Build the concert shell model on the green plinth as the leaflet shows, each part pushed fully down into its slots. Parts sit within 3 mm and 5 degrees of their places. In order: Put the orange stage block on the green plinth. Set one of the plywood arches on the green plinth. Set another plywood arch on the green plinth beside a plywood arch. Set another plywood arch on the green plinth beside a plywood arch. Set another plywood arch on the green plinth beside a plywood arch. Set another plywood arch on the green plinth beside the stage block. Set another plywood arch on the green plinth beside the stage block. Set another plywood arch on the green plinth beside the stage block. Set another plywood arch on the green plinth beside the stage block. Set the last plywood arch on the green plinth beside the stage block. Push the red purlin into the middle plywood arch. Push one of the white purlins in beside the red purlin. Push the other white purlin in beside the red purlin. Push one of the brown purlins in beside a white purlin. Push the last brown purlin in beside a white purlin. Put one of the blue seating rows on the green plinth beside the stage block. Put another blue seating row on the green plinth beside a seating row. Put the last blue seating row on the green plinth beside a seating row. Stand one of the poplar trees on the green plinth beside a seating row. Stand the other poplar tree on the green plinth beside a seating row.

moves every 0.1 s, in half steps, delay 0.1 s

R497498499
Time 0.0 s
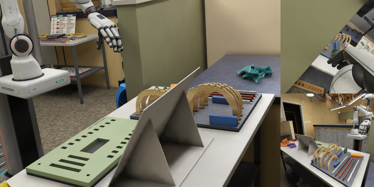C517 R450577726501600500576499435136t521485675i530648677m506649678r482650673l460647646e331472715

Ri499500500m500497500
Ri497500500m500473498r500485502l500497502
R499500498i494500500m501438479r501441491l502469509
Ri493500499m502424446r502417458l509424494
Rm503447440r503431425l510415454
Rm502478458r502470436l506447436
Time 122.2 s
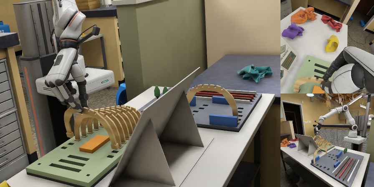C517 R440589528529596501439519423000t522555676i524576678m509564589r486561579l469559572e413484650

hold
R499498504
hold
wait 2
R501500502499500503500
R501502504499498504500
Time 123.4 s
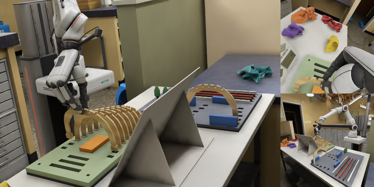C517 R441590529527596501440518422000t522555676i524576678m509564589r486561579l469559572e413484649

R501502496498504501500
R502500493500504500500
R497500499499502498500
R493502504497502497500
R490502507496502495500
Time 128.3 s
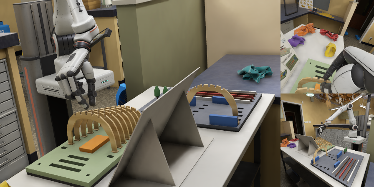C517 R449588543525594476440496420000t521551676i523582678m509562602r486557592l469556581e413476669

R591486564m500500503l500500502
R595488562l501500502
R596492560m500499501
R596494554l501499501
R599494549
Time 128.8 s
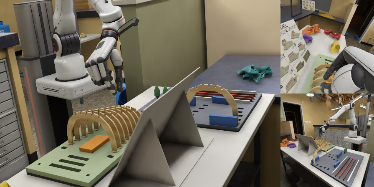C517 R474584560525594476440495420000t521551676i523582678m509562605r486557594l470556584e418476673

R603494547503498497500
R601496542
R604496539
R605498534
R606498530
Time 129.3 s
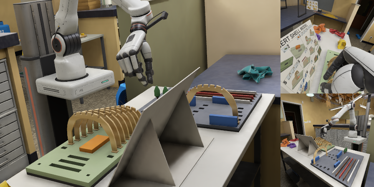C517 R503583571525594477440496420000t521551676i523582678m509562605r486557594l470555584e431480671

R606498525
R608498523
R607500519
R607502515
R604506509501498496500
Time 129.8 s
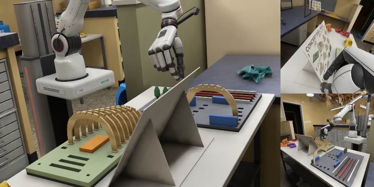C517 R533583577525594477440497420000t521551676i523582678m509562605r486557594l470555584e450491667

R600512506
R576516501
R548518500
R522512497
hold
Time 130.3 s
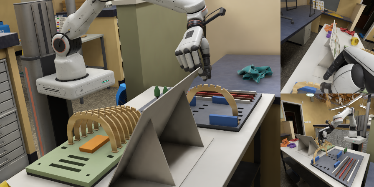C517 R554587578526594478440498420000t521551676i523582678m509562605r486557594l470555584e463504664

hold
hold
hold
hold
R495498497
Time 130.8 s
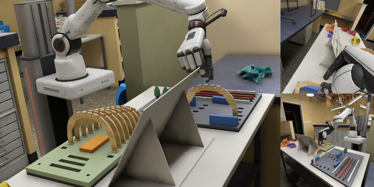C517 R555587578527594478440498420000t521551676i523582678m509562605r486557594l470555584e463503664

hold
hold
hold
R496508501
R496518501
R496526501
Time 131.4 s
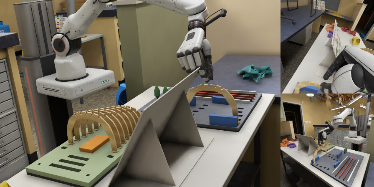C517 R554589578527594478440498420000t521551676i523582678m509562605r486557594l470555584e463504664

R498524501
R498520501
R496514501
R496506501
hold
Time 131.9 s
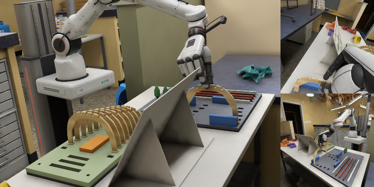C517 R554595578527594478440498420000t521551676i523582678m509562605r486557594l470555584e464505664

hold
Rt500503500i500495500
hold
Rt500503501i501495500
Rt500503501i501495500
Rt501503499i501495499r500500499
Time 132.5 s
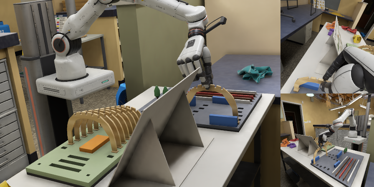C517 R554595578527594478440498420000t521553677i523578679m509562605r486557594l470555584e464505664

Rt501508496i501490496m500500496r500500496l500501497
Rt501512495i502487495m500499495l501501496
Rt501513495i502489495r500500496
Rt501514496i502488496m500500495r500500496l501501496
Rm500500495r500500496
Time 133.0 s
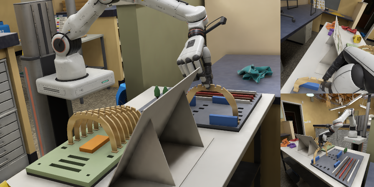C517 R554595578527594478440498420000t521554676i523575678m509561600r486557589l470556580e464505664

R497492499i502487495m500500496r500501496l500501497
R498478501t502514496i503486495m500500496r500501496l500501497
R492456502t502515495m500500496r500501496l500501497
R483436505502500499500i502486495m500500496r500501496l500501497
R463422509504500499500i502485494m500501497l500501497
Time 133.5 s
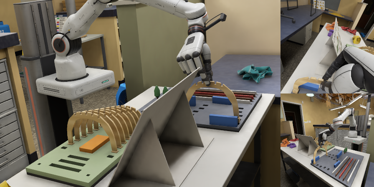C517 R554589578527594478440498420000t522555676i524576678m509561593r486558583l470558575e461501665

R443414514504500501500t502516494i502484493m500501497r499502498l500501498
R427416515504502501500t502517494i503483493m500502498r499502498
R419420515506502500500m500502498
R414426512r500502499
R411430509505500503500
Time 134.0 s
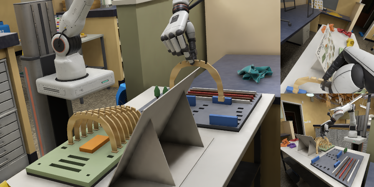C517 R536566582528594481440502420000t522555676i524576678m509564589r486560580l469559572e442485672

R408436502507500502500
R406438494
R403440484504502501500
R400446477507502502500
R401456464
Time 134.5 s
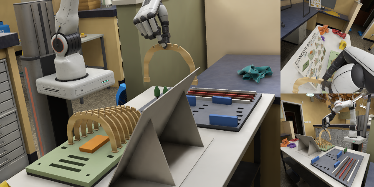C517 R511549581528595485440505420000t522555676i524576678m509564589r486561580l469559572e422476678

R403466453504500501500
R407480443504500501500
R412492433504502501500
R417504428504502501500
R421512422
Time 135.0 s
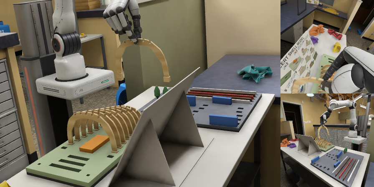C517 R486544567529595490440510421000t522555676i524576678m509564589r486561580l469559572e414474678

R422520420503500501500
R427524420503502501500
R429528420502502499500
R429530420502502499500
R425532421503502501500
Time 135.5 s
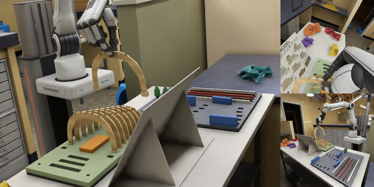C517 R465550545529596494440513421000t522555676i524576678m509564589r486561580l469559572e414477667

R424532425
R423536430500500500500
R422544439502502499500
R429560449502502499500
R441580460502502499500t503517494
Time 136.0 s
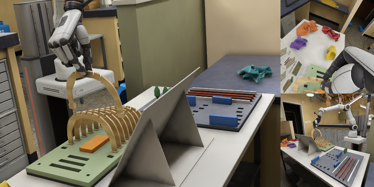C517 R444561526528596498440516422000t522555676i524576678m509564589r486561580l469559572e412482653

R459592475
R477592488500502500500
R491572497500502500500
R496552501501500502500
R499526504
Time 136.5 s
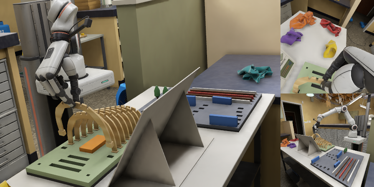C517 R436584521529596501440519422000t522555676i524576678m509564589r486561580l469559572e412487645

hold
hold
hold
R501498502
hold
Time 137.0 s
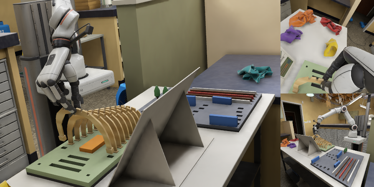C517 R436586521528596501440518422000t522555676i524576678m509564589r486561580l469559572e412487645

hold
R501498504
hold
R501496504
hold
hold
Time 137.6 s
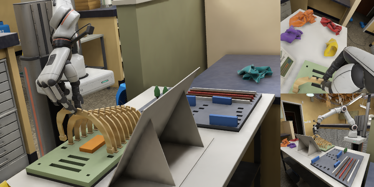C517 R436586521528596501440518422000t522555676i524576678m509564589r486561580l469559572e412486645

hold
R499502503
R499506503499502503500
R498506501
R501504502
R499504503
